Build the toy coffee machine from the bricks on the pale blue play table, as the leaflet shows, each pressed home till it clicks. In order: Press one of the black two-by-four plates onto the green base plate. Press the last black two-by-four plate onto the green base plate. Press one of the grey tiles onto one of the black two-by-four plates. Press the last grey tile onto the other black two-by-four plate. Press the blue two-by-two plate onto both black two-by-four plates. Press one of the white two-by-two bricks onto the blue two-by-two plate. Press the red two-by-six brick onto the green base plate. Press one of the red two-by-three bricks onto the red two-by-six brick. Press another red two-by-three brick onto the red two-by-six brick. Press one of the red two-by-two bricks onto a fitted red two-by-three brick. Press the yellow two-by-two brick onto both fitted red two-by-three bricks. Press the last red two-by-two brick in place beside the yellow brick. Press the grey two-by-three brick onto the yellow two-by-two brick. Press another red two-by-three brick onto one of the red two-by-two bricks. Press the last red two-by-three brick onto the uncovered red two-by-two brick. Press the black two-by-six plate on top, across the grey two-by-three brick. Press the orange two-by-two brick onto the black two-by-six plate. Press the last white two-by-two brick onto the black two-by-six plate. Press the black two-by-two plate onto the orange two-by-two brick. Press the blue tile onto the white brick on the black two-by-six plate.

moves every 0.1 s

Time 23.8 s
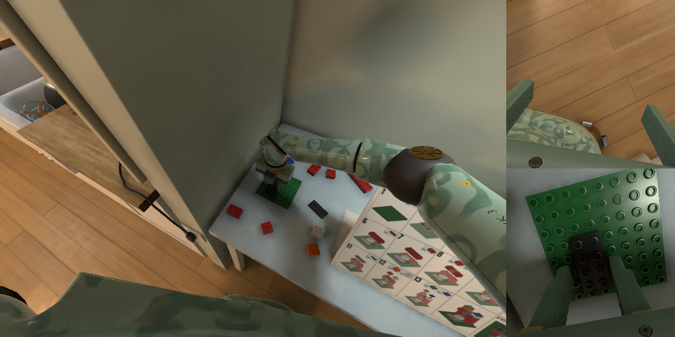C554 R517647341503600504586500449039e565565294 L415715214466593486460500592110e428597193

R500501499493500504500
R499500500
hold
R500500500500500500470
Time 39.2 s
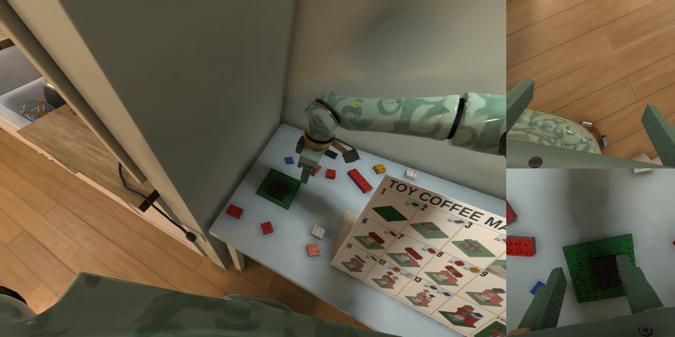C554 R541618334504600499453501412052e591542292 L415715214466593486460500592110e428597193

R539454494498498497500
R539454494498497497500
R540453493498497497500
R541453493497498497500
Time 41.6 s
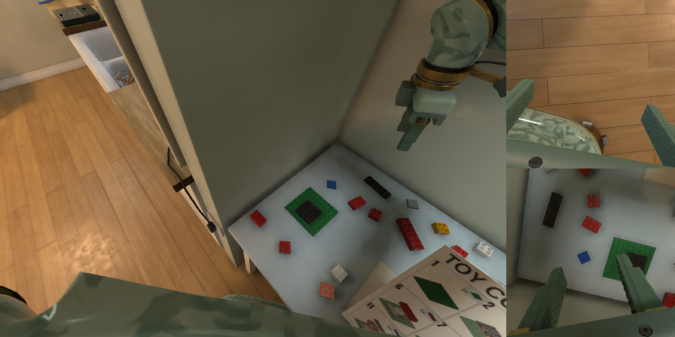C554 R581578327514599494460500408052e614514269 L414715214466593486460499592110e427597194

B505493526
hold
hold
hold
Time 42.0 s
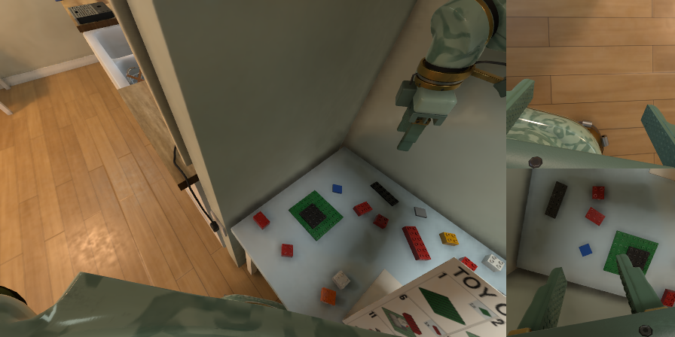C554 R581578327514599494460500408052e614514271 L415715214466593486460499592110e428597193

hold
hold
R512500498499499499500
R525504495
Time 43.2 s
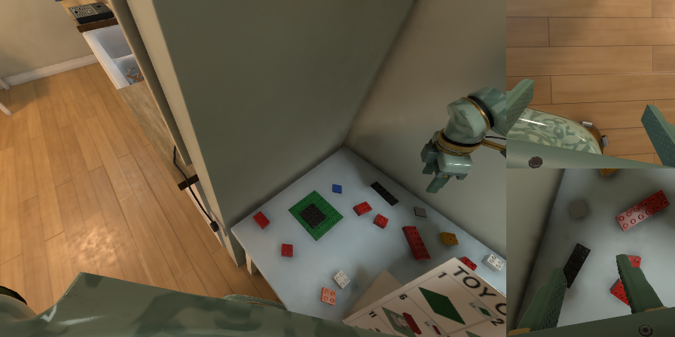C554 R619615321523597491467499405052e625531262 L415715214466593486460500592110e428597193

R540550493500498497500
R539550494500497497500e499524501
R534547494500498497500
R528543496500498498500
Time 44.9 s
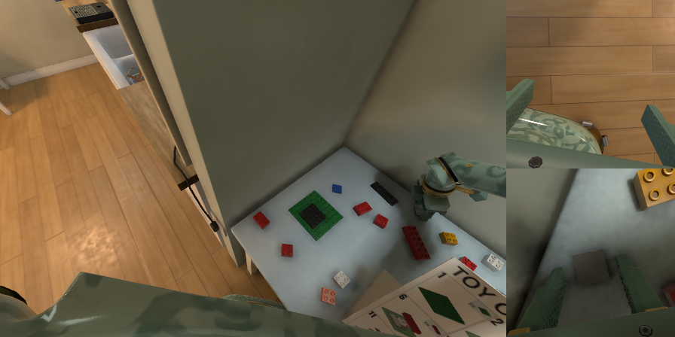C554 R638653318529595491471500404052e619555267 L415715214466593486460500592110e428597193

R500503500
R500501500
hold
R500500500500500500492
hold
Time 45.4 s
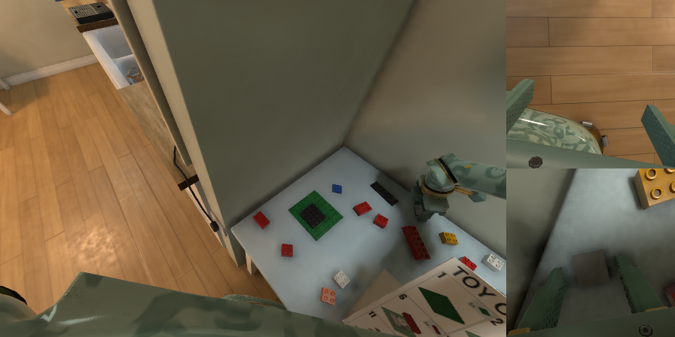C554 R638654318528596491471500404048e619555267 L415715214466593486460500592110e428597193

R500499500500500500492
R500499500500500500492
R500499500500500500492
R500500499500500500492
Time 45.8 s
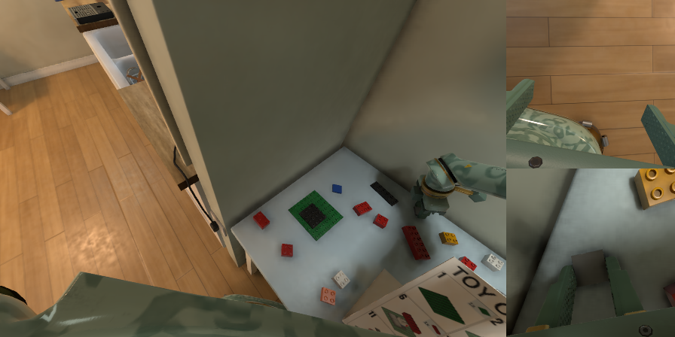C554 R638654319528596491471500404032e619555267 L415715214466593486460500592110e428597193

R500500499500500500492
hold
R500500500500500500492
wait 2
R500494500
R499487500
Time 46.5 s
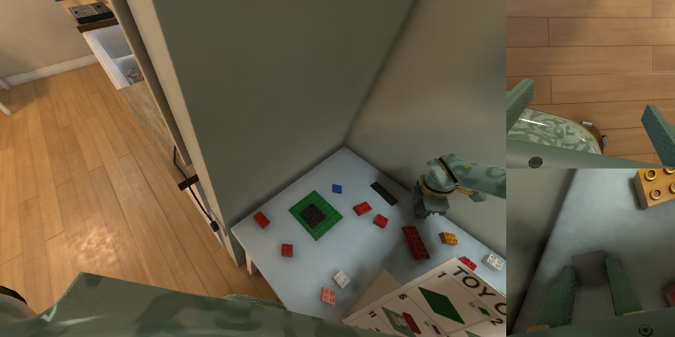C554 R638653318528596491471500404031e619555267 L415715214466593486460500592110e428597193

R493482500500498500500
R484480499500496500500
R467480499500491500500
R450482499499486500500
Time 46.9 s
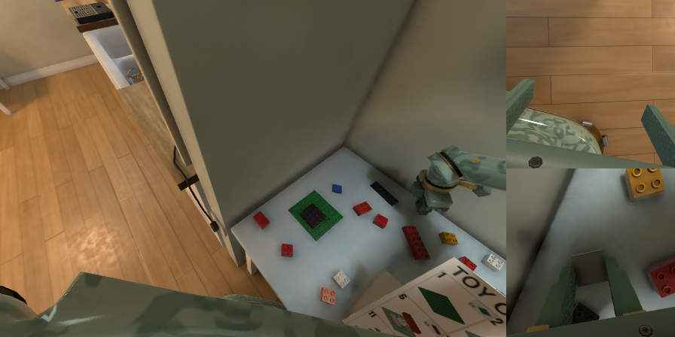C554 R631645318529596494478500402031e622548265 L414715214466593486460500592110e428597193

R440488498499484500500e496485509
R437493498500483501500e491489515
R437496498500483501500e488494517
R436498498499483500500
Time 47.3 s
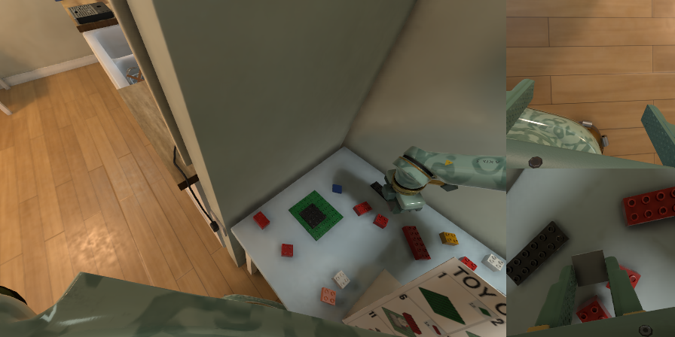C554 R605641317530595501502500400031e619543270 L415715214466593486460500592110e428597193

R436499499499482500500
R436500499500482501500
R436500498500483501500
R436501498500483500500e467503527
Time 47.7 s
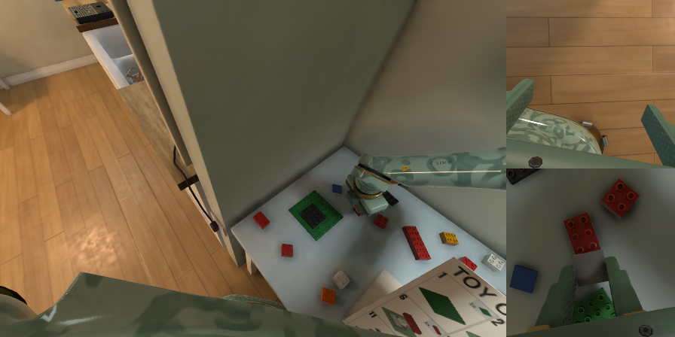C554 R578641317529595508528500404031e609544280 L414715214466593486460500592110e428597193

R436502498500482500500e462504527
R437504498500483501500e461506524
R443506498500485501500
R453508499500487501500
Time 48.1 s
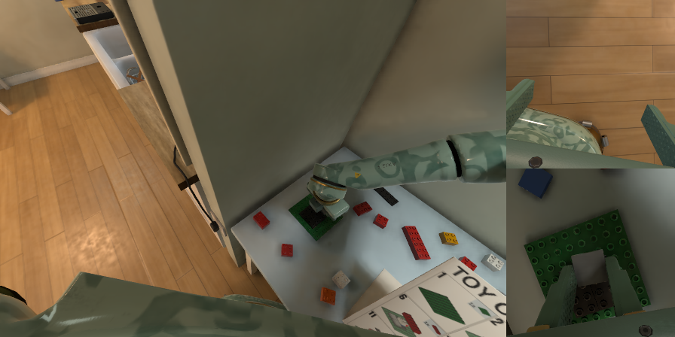C554 R552643316526595515550500413031e593547290 L415715214466593486460500592110e428597193

R467510499500490500500
R478511499500494500500
R489507500500497500500
hold
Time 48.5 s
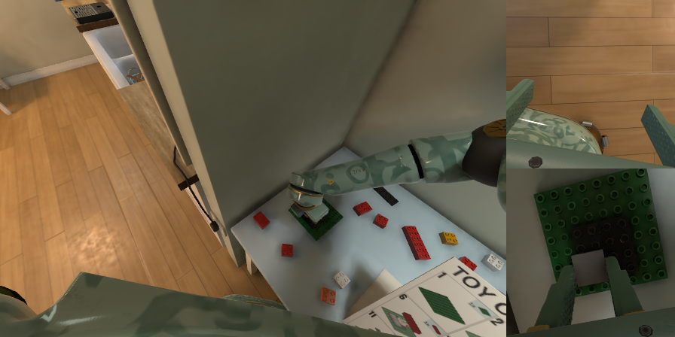C554 R542647316525595517559499419031e585551293 L415715214466593486460500592110e428597193

hold
hold
hold
R499502498501500500490
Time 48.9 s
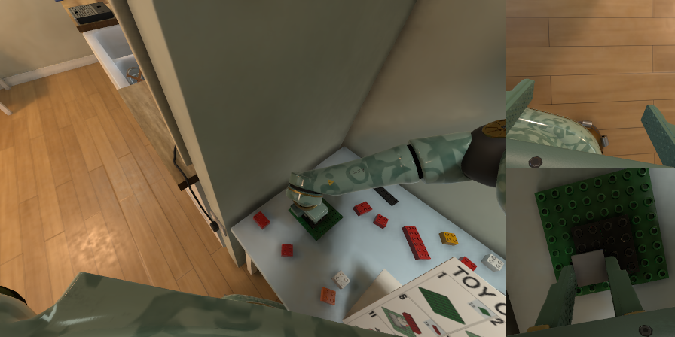C554 R542647316524595517559500419031e585551293 L415715214466593486460500592110e428597193

R499505497
R499506497
R499505499
R500504499
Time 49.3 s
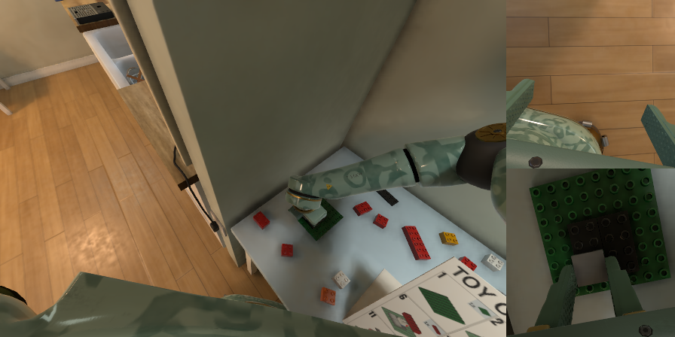C554 R541649315524595518559500419031e584553293 L415715214466593486460500592110e428597193

R500503499
R500502500
R500503500
hold
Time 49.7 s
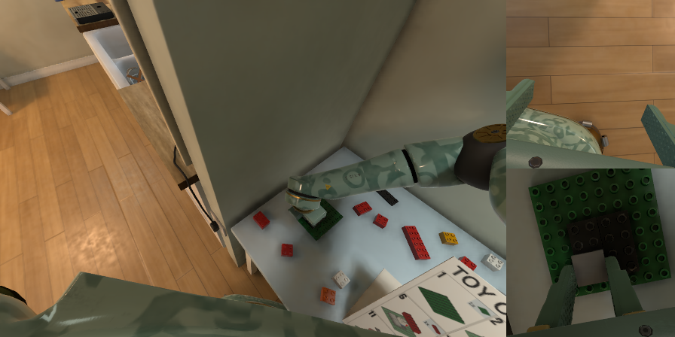C554 R541649315525595518559500419031e584553293 L415715215466593486460499592110e428597193

R500503500500500501510
R500503500500500501508
hold
hold
R500500500
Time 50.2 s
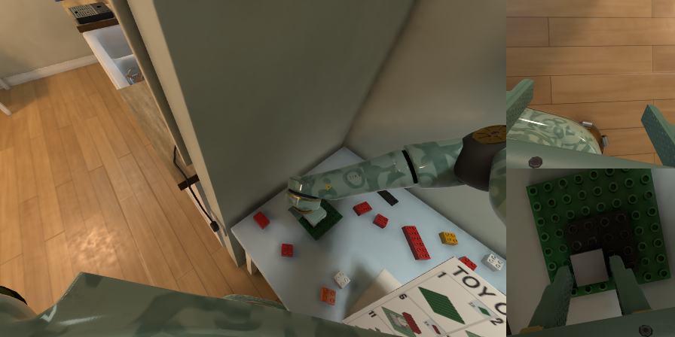C554 R541650315524595517559500419039e584553293 L415715214466593486460500592110e428597193

R500494500
R501489501500500501500
R503491502497500505500
R505498503494500509500
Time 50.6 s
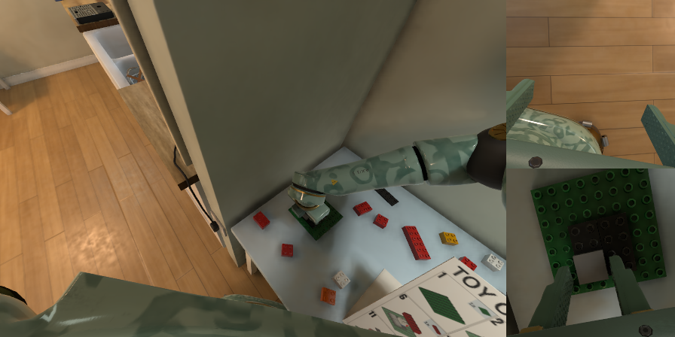C554 R542647316520597515559500419039e587551293 L415715214467593486460500592110e428597193

R504502503492500511500
R501502501492500511500
R497501498492500511500
R496500497492500510500
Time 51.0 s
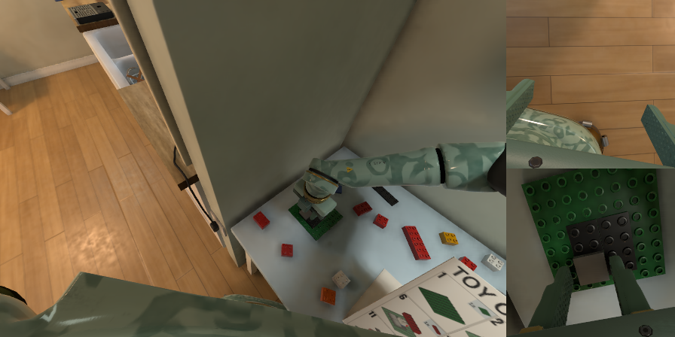C554 R542647316504600503559500419039e594553288 L415715214466593486460500592110e428597193

R497501497495500507500
hold
hold
R500499500500500500470
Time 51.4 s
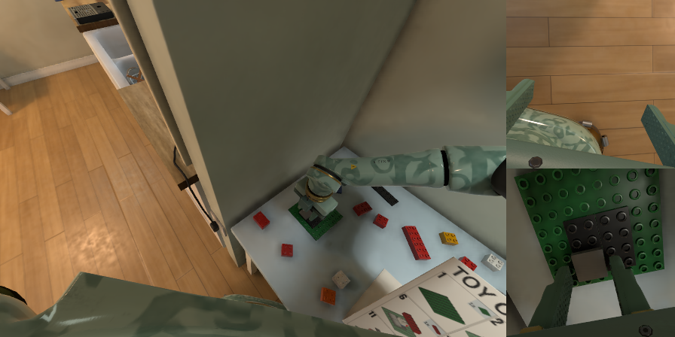C554 R541648315500600500559500419034e596555287 L415715214466593486460500592110e428597193

hold
hold
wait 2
R500502500
R500504500
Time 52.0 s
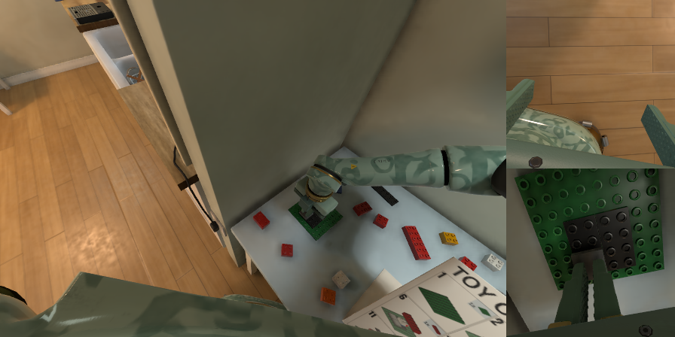C554 R542648315500600500559500419007e596555287 L415715214466593486460500592110e428597193

R500504499
R500504499
R500505499
R500506499
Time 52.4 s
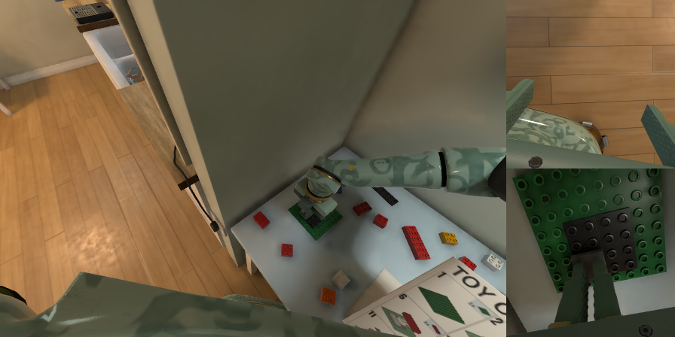C554 R542649316500600501559501419007e596555287 L415715215466593486460499592110e428597193

R500508499
R500508499
hold
hold
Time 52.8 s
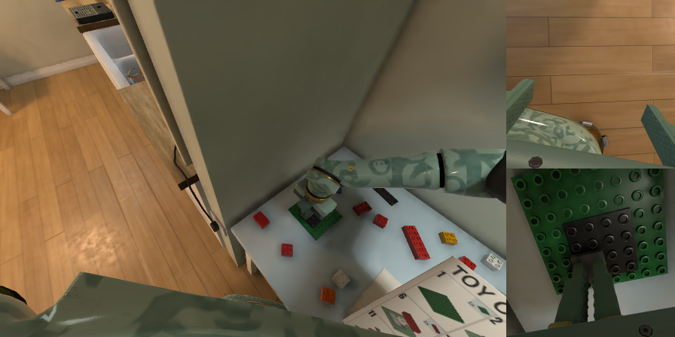C554 R542650316500600501559501419007e596556287 L415715215466593486460499592110e428597194

R500498499
R502489498500500500540e503489502
R513480495500499500540
R527477488500498500531
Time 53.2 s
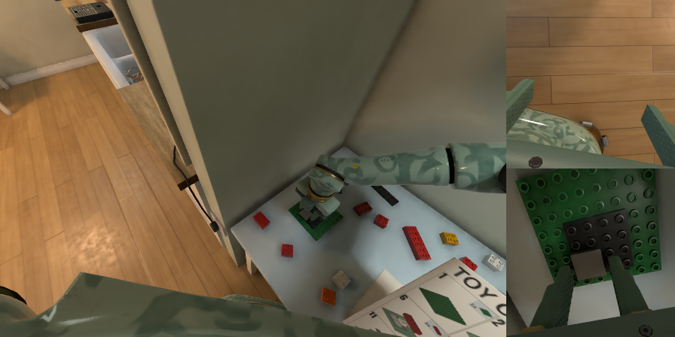C554 R544645314500600500559500420048e599552286 L415714214467593486460500592110e428597193

R541481482500497500500
R551488477499497500500
R556493474499497500500
R555496472499497500500
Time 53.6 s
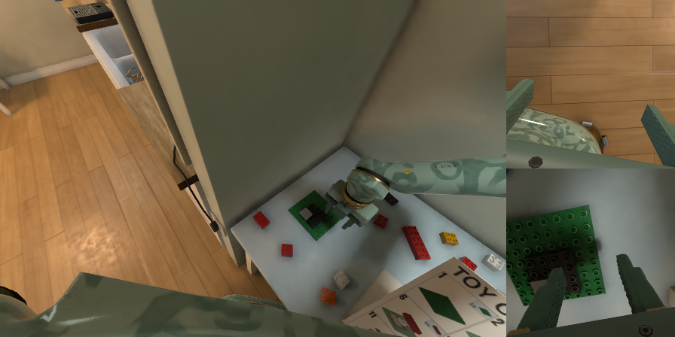C554 R563640305500600500563501422052e615545274 L414715214466593486460500592110e428597193

R554498470500497500500
R554499468500497499500e534496448
R552499466499497499500e531502441
R550500464e526502438
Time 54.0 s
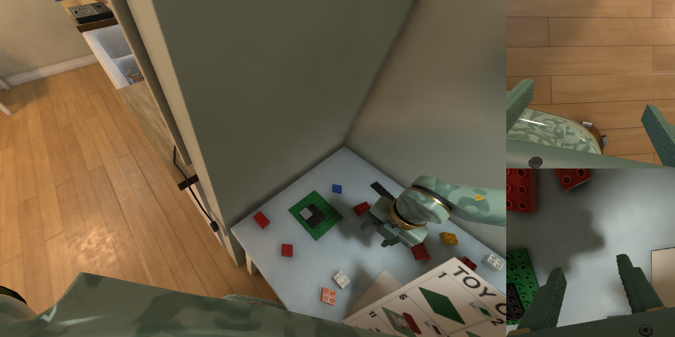C554 R586639293500600500566500425052e630543252 L414715214466593486460500592110e428597193

R549500461500498500500e520501435
R548500461500498500500
R548500460
R547500461499498499500
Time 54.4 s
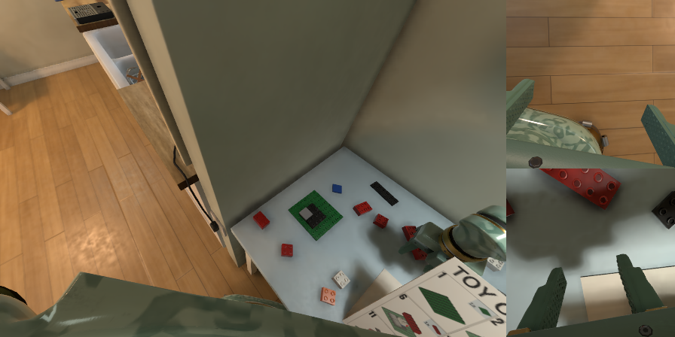C554 R606639276499600501568501427052e636542225 L414715214466593486460499592110e428597193

R547500460
R547500460500498500500
R547500460
R547500459500498499500
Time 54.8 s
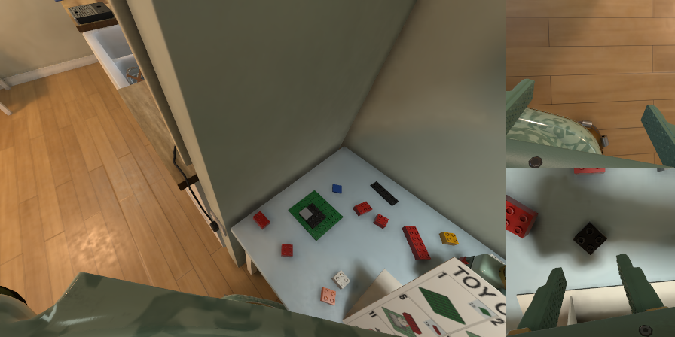C554 R626639260499600501570501429052e634540202 L414715214466593486460499592110e428597193

R547500460
R547501460499498500500
R547501460
R547502459500498500500
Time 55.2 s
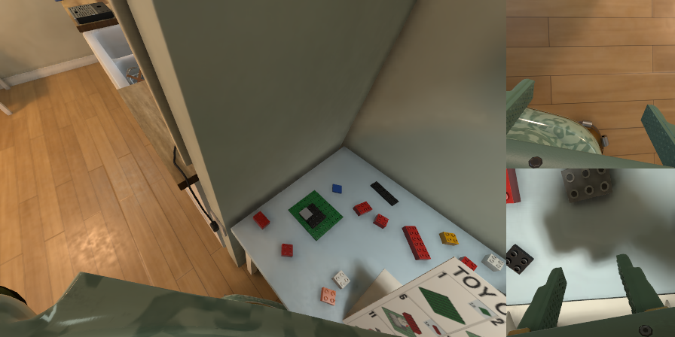C554 R646640243499600500572501430052e630537190 L415715214466593486460500592110e428597193

R546504460500498499500
R544506461e497503493
R538512467500499499500e500507500
R529518475500499500500e503510507
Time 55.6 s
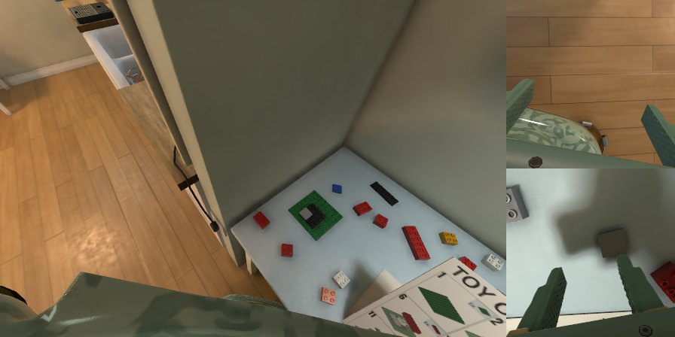C554 R664643227500600501573501431052e629538188 L415715215466593486460499592110e428597193

R515521487e507509516
R506520496500499499500e508505519
R501513500
hold
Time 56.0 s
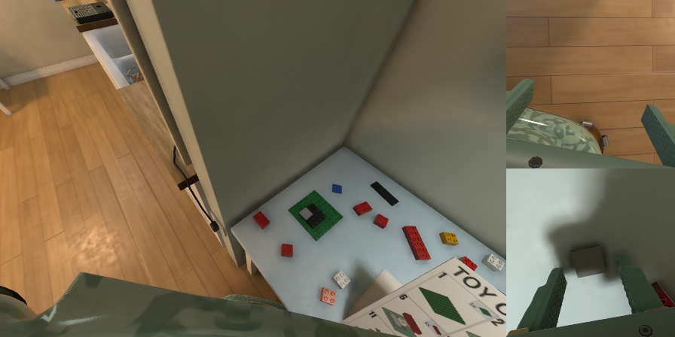C554 R668651223500600500574500432052e632540194 L414714214466593486460500592110e428597193

R499500500
hold
hold
hold
R499503501
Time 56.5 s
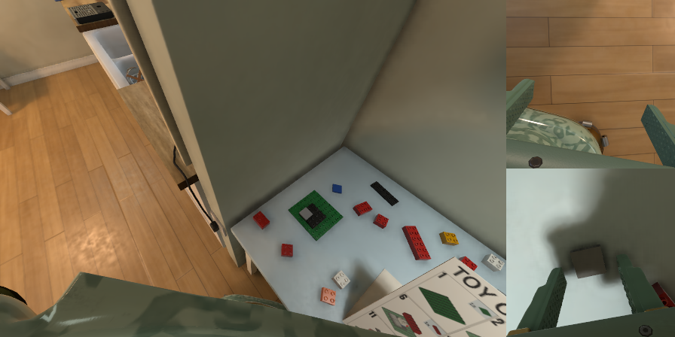C554 R668651223500600501574500432052e632540194 L414714214466593486460500592110e428597193

R499507502499500500500
R500508502e504501513
R500506501e504499511
R500503500e502499507
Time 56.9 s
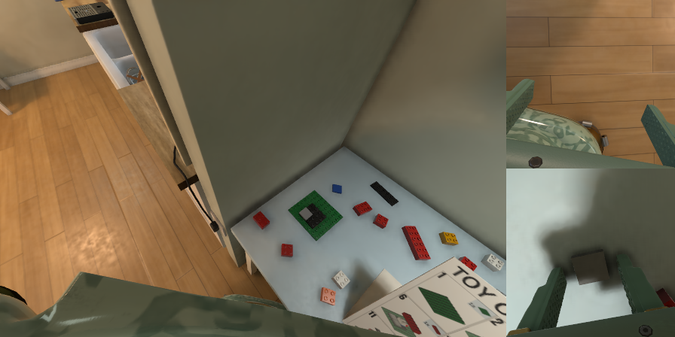C554 R668654224500600500574500432052e633541198 L414715214466593486460499592110e428597193

Re502499504
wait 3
R500500500500500500492
hold
hold
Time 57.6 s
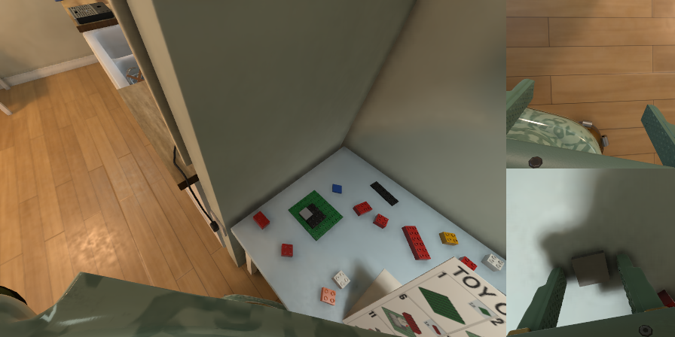C554 R668654224500600500574500432052e634540199 L414715214466593486460500592110e428597193

hold
hold
hold
R499499499500500500492
hold
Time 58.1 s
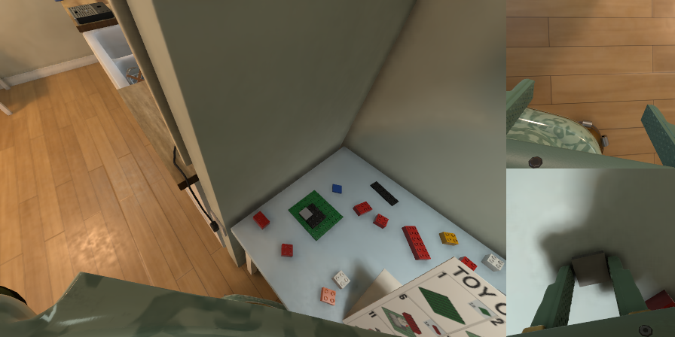C554 R668654224500600500574500432036e633540199 L414715214466593486460500592110e428597193

R500500500500500500492
hold
R500500500500500500492
hold
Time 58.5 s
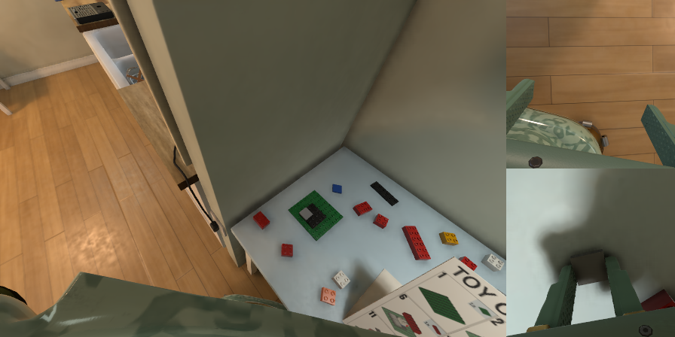C554 R668654224500600500574500432031e633540199 L414715214466593486460500592110e428597193

hold
hold
R500494500
R498487502500499500500e498492492 Le500500500
R489482510500497500500
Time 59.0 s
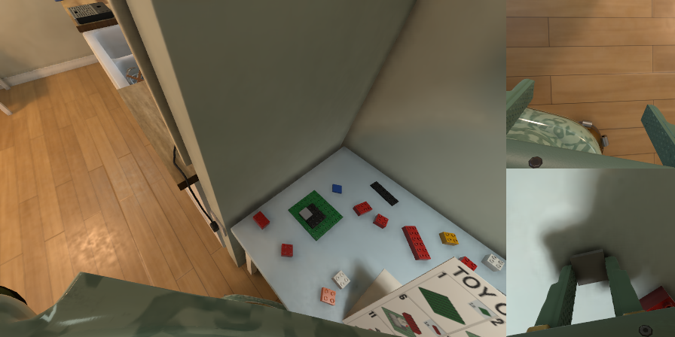C554 R667652224500600500574500433031e633539197 L414715214466593486460499592110e428597193

R478480522500493500500
R468483533500489500500
R461488540500487501500
R456494544500486501500
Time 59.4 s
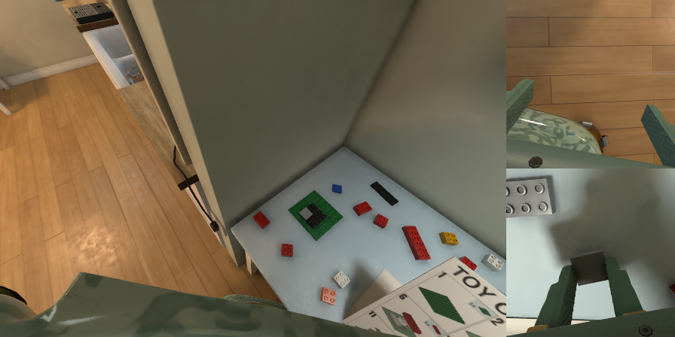C554 R655645236500600500583499444031e632535195 L415715214466593486460499592110e428597193

R455497544500486501500
R456498543500486501500
R456499544501485500500
R455500543501485500500
